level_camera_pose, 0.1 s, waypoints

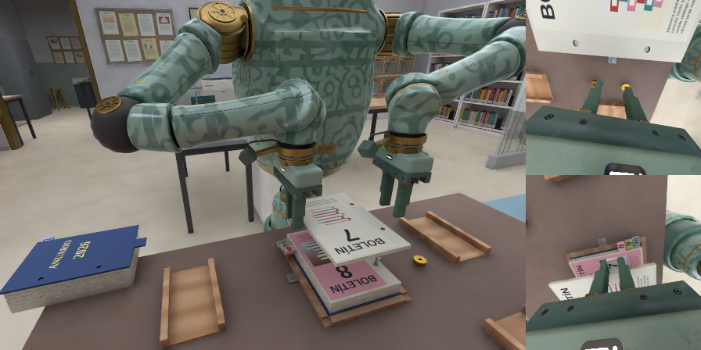R 54 282 432, 0 100 0, -29 0 96, 17. L 258 280 471, 0 100 -1, -15 1 99, 38. Base. Camera 403, -1 40 92, 100 3 0
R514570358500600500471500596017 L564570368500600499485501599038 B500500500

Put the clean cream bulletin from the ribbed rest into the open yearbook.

R513571358500600501471499596007 L564570368500600499484501599037 B499500500
